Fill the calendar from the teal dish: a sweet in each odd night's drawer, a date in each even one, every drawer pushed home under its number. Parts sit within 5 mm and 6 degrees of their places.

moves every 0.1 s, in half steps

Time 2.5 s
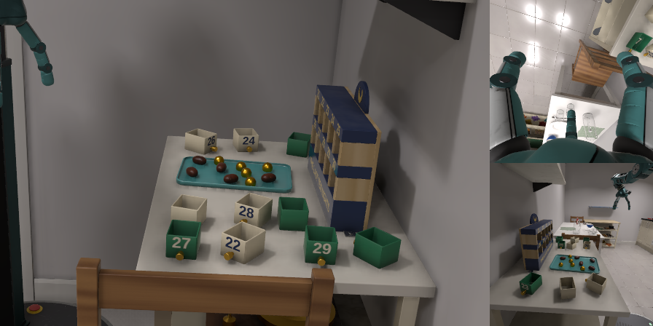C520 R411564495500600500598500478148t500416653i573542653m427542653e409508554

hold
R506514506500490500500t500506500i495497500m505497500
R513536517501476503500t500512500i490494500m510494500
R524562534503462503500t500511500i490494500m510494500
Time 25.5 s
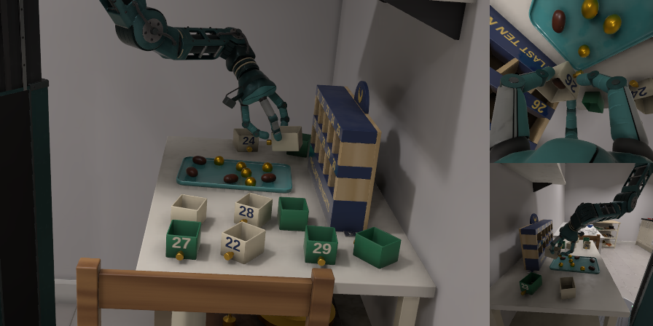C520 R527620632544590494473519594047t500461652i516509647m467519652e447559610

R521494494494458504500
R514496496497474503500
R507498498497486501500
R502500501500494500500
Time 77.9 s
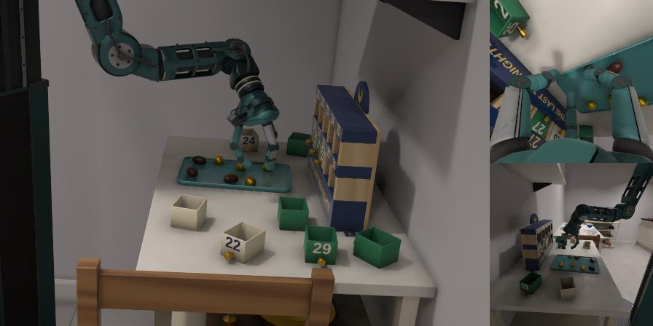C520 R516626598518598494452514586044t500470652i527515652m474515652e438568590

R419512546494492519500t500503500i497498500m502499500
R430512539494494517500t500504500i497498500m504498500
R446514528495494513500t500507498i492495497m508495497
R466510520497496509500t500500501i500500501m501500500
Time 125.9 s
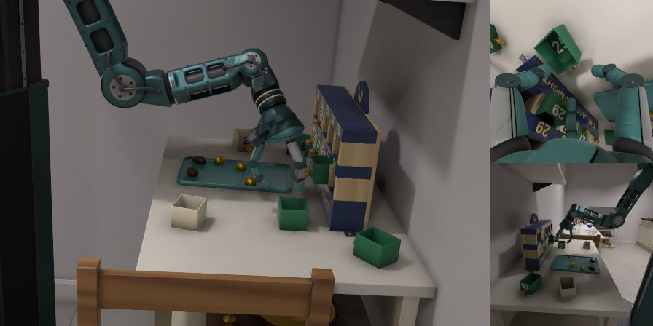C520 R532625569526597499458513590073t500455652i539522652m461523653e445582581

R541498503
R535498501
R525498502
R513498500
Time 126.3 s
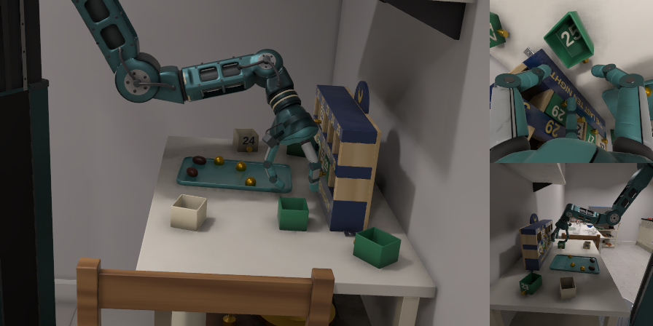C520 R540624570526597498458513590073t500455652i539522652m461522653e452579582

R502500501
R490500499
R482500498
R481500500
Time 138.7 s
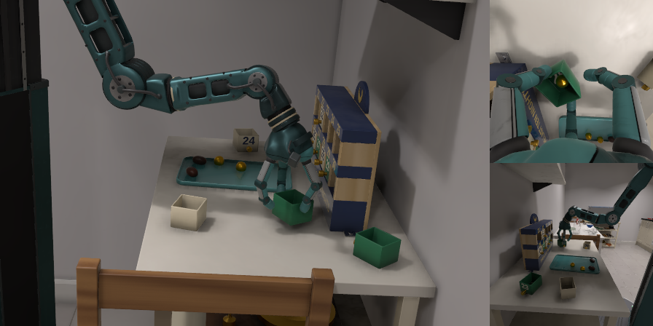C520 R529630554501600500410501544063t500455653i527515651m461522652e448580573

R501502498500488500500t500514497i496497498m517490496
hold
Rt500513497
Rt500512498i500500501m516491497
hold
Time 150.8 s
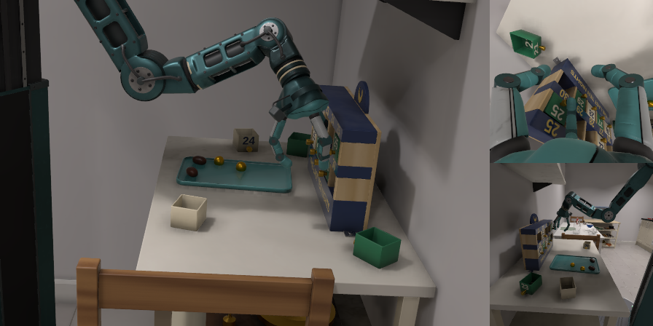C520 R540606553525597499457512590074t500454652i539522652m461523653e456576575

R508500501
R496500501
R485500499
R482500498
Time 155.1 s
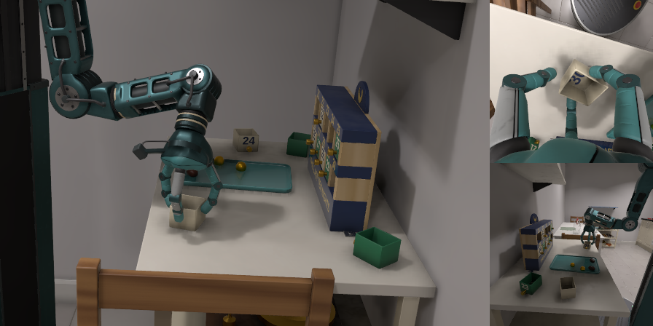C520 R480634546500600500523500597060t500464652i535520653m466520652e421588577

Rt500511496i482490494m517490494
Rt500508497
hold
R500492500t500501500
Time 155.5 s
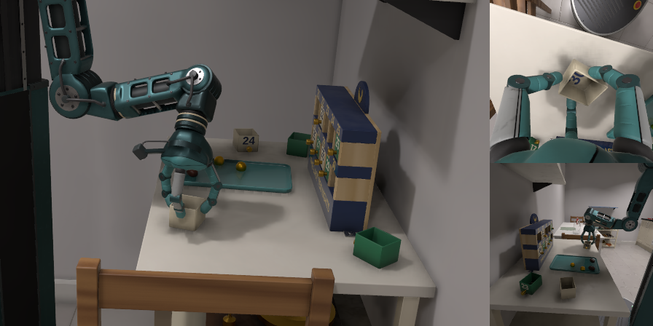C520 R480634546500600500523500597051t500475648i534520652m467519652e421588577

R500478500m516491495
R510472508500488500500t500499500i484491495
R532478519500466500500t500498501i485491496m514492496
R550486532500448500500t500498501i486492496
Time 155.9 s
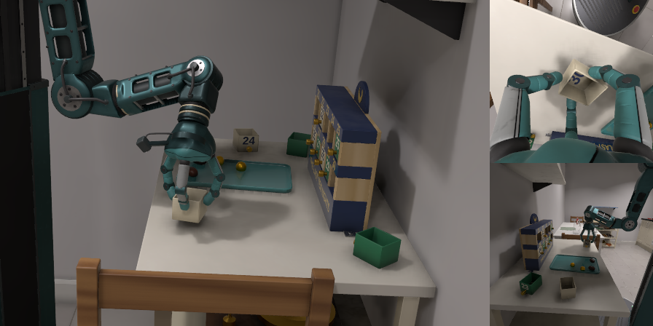C520 R483630548500600500513500599052t500475649i534520652m467519652e422588577

R562492540500438500500
R569496545500434500500i485492496
R572498548500432500500
R572500548501434498500i486492496
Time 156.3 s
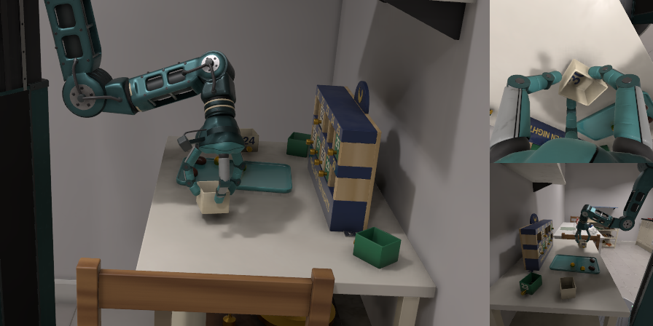C520 R497629556499600500468500595053t500474649i534520652m467519652e428587578

R572500548501434498500
R571500545501434498500
R571502545501434498500m513492496
R568504542503438499500
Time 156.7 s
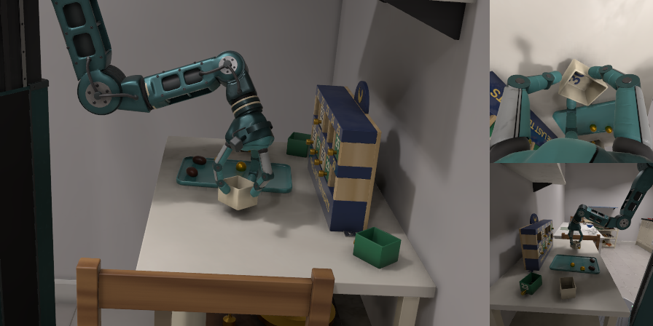C520 R512629566499600499428500570053t500474649i534520652m467519652e435586579

R559506537503444499500
R543506527501454498500
R528506518501468498500
R515504511500480500500
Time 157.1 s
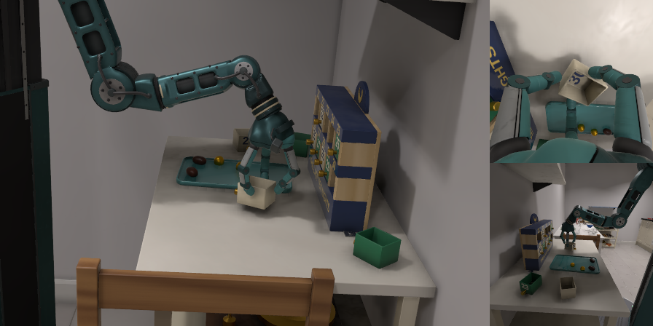C520 R521630572500600500409500542053t500474649i534520652m467519652e440584579

R507502504
hold
hold
R500500500
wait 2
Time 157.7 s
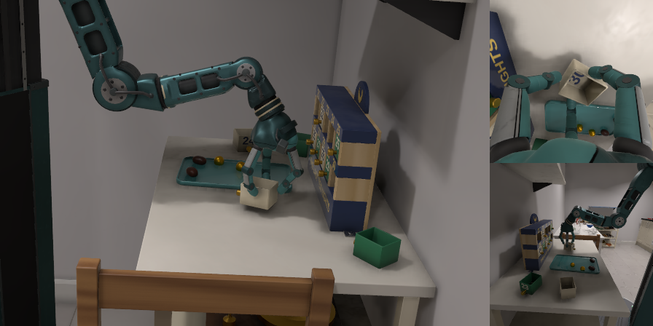C520 R522631573500600500408500539053t500474649i534520652m467519652e441584579

R501512503502498501500
R501522503501496503500
R502520501501496503500
R502510501
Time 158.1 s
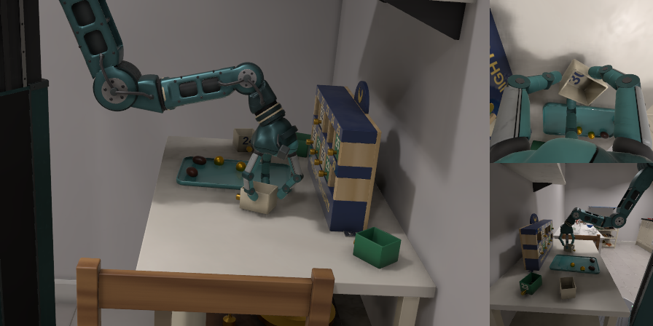C520 R523634573498600500407498537053t500474649i534520652m467519652e442583579

R500504500t500495501i491495498m509495498
Rt500487503i499499500m500500499
Rt500483502i504502500m495503500
Rt500487501i505503500m494503500
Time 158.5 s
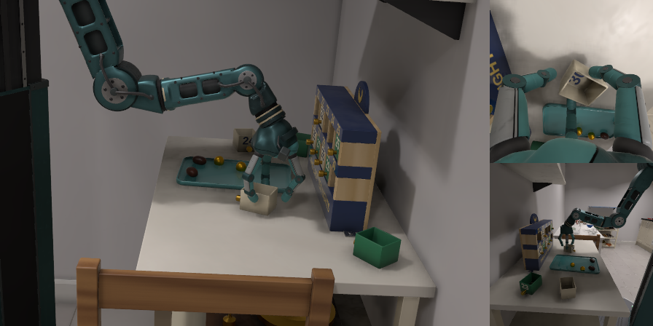C520 R523634573498600501407498537064t500461652i535520652m465520652e441583579

Ri505503500m495503500
Ri502501500m497502500
Rm499500500
R500498500
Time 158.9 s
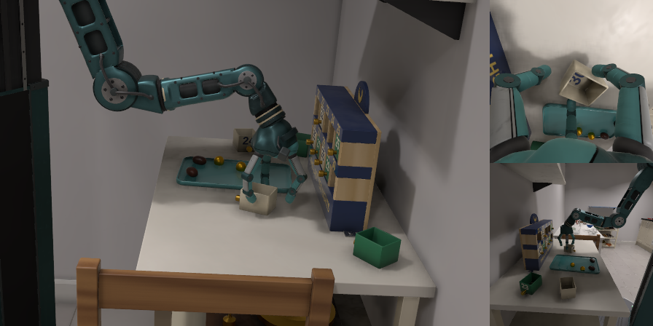C520 R523634573498600501407498537074t500455652i539523652m460523652e441583579

R500490500
R500478500
R500462500
R496452505
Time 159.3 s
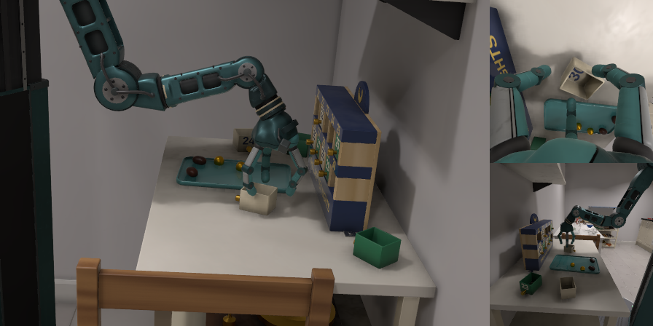C520 R523629573499600501407499537074t500455652i539523652m460523652e442583579

R472460526497502501500
R444478553497506503500t500502500i498499500m502499500
R421494570496508505500t500508500i493496500m507496500
R415500577496506505500t500511500i490494500m510494500
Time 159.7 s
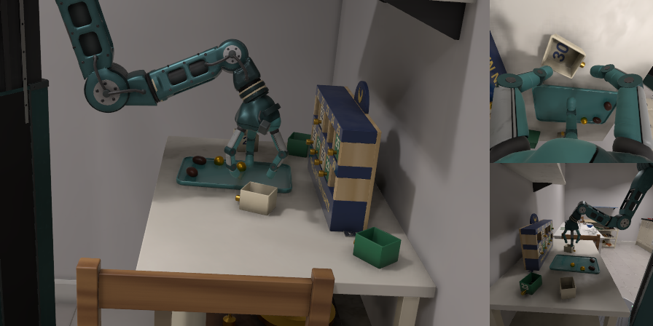C520 R511625584497600498409498540065t500460652i535520652m464521652e436585582

R414504580496506505500t500511500i490494500m510494500
R414506580496508507500t500511500i490494500m510494500
R414508579496508507500t500502500i497498499m503498499
R415510577498506506500t500506498i491495497m508495497
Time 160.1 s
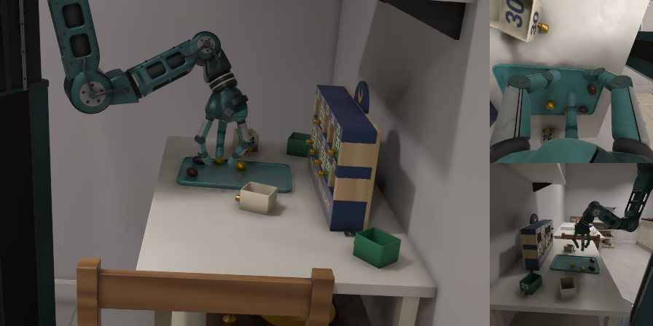C520 R493626600493600495411496545043t500470652i526515652m474515652e425588584

R423512571498506506500t500502500i498499500m503499500
R433514562498506506500t500503500i497498500m503498500
R451514545498504506500t500498502i502501502m498501502
R467512529499502504500t500501500i498499500m502499500
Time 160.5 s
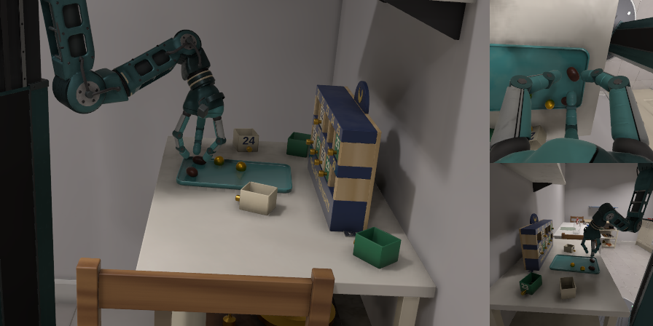C520 R480628612491599494412495548038t500472652i523513652m476514652e420588585

R485506514t500507498i491495497m508495497
R494502506t500501500i501500500m500500501
R499500502t500498501
Ri505503502
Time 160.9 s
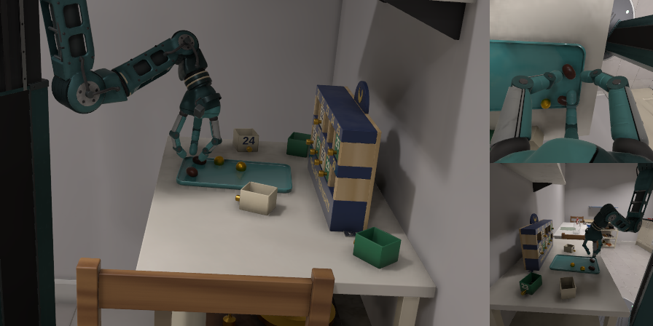C520 R479629613490599494413494548035t500474652i522513652m478513653e420588585

Rm498501500
hold
hold
R502520501500502500500
R503540499499504502500
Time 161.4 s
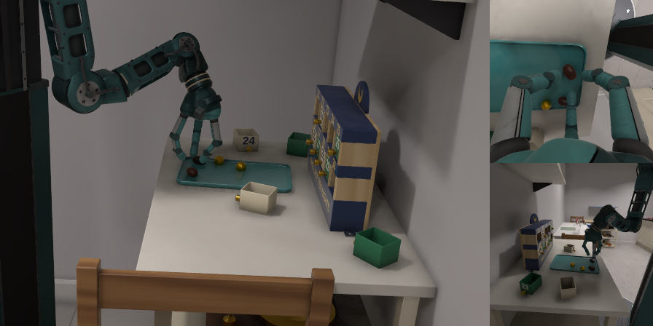C520 R479632613490599494413494549037t500473652i523514652m477513652e420588585

R503546499
R502538501
R500528500
R500518500
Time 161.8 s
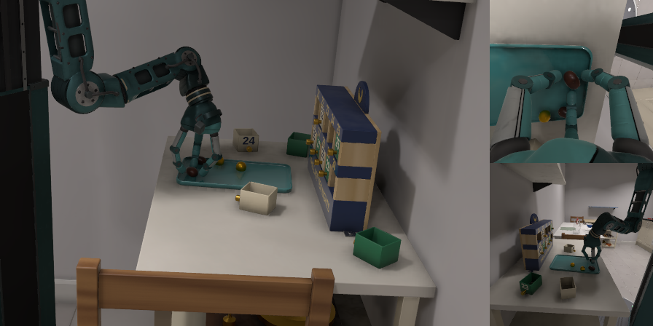C520 R479639613489599494413493550037t500473652i523514652m477513652e419588585

R500508500
hold
hold
Rt500505500i496498500m504498500
hold
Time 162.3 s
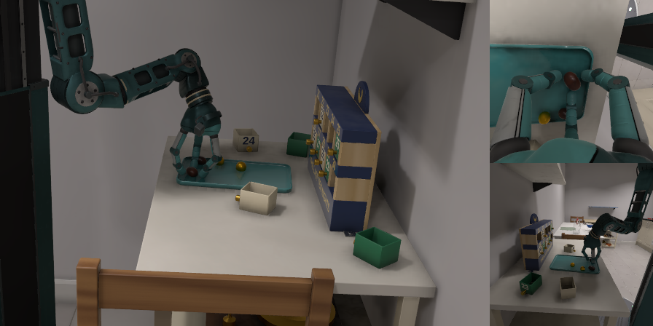C520 R479639613489599494413494550036t500474652i523513652m477513652e419588585

Rt500505500i496498500m504498500
Rt500505500i496497500m504498500
Rt500505500i496498500m504498500
Rt500501500i499499500m501500500
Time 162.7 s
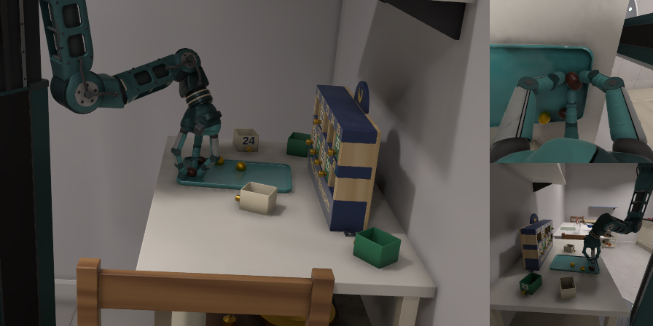C520 R479639613489599494413494550026t500480653i519511653m481511653e419588585

Rt500503498i495497497m505497497
Rt500505497i492496496m507496496
hold
hold
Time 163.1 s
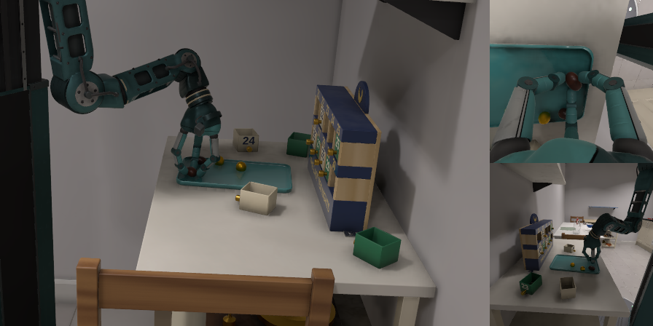C520 R479639613489599494413493550024t500480652i518511652m482510652e419588585

R501482498m505497498
R504462495501502498500
R525456475501518496500
R550464452501536496500
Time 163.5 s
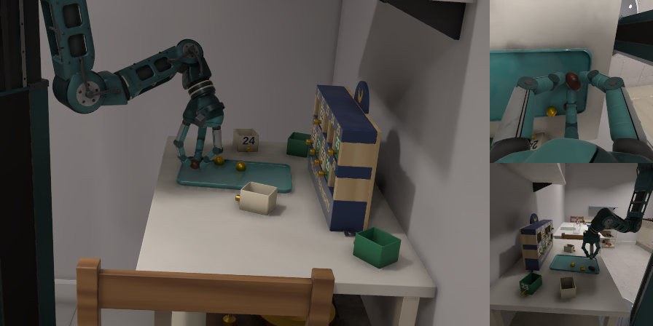C520 R483633610490599495418495556024t500480652i518510652m482510652e420588585

R569472433502546494500
R578476425502548494500
R579478421500548494500
R579480421500548494500
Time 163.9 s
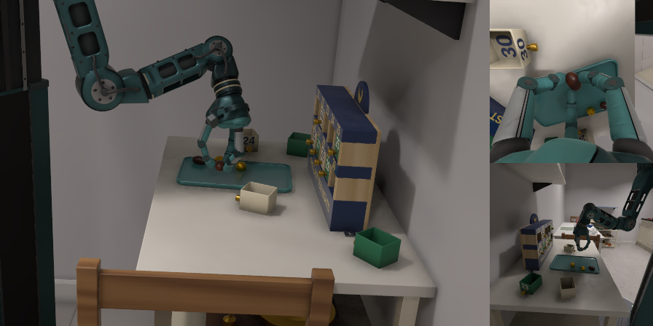C520 R498628595493600500441496581024t500480652i518510652m482510652e430586586

R579482421498548493500
R579484423498548493500
R572488431496544492500
R563494439498540493500
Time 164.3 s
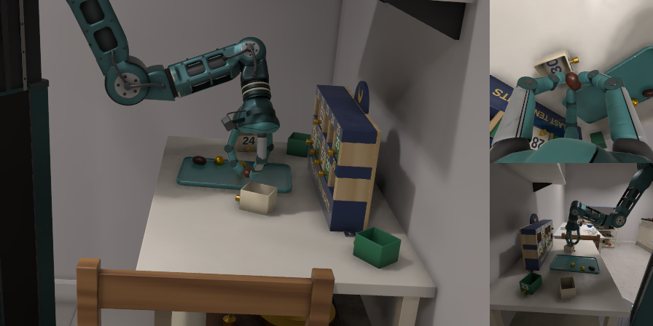C520 R514625580498600500470499595024t500480652i518510652m482510652e445582585

R547498455497532495500
R529500470497522495500
R513500486499512497500
R506500494
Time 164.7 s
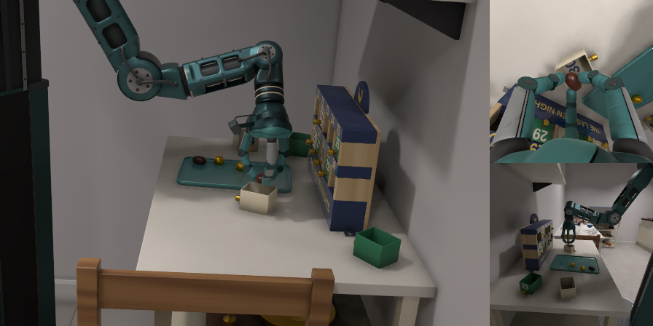C520 R520625574500600500484500599024t500480652i518510652m482510652e452579583

hold
R500500500498500499500
hold
hold
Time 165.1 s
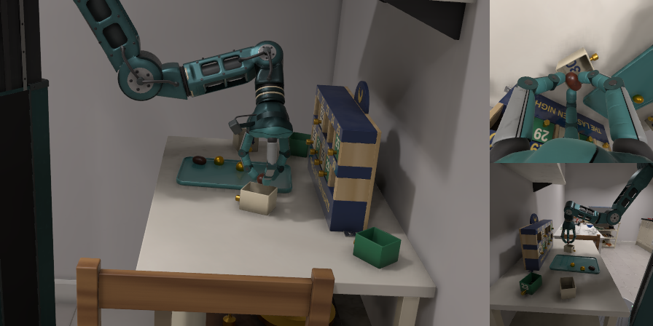C520 R520625574500600499484501599024t500480652i518510652m482510652e452578584

hold
R497516503502498501500
R496530505
R497530503502498501500
R499518502t500503499i495497498m504498499
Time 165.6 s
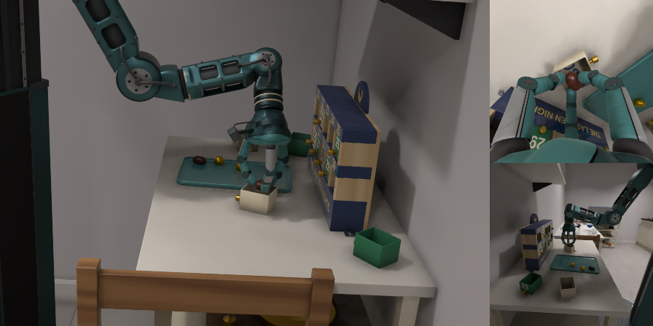C520 R519629574500600500483500599024t500480652i518510652m482510652e451579584

Rt500501499i498499499m501499499
Rt500499500i501500500m499500500
Rt500499500i501501500
Rt500498500i502501500m498501500
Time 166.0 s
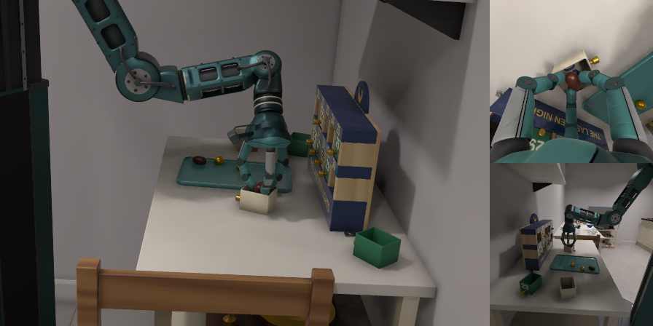C520 R519630575500600501483499599027t500479652i520511652m481511652e451579583

Rt500497500i502501500m498501500
Rt500498500m498501500
Rm498501500
Rt500497500i502501500m497502500
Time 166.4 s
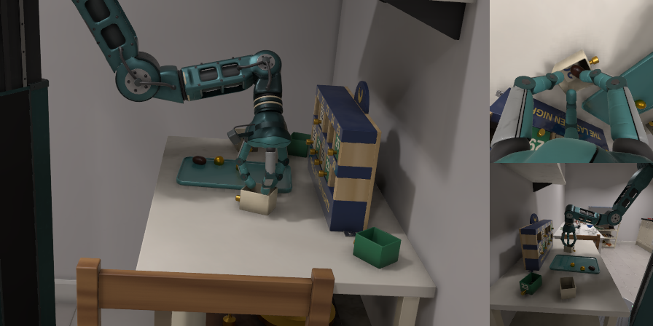C520 R519630575500600501483499599030t500477652i521512653m480512652e451579583

R500490500t500489501i507504500m490506501
R497480501499500497500t500481501i511506500m483510501
R485476506497500490500t500476500i514508500m479512500
R469482511493502483500t500486500i512507500m488507500
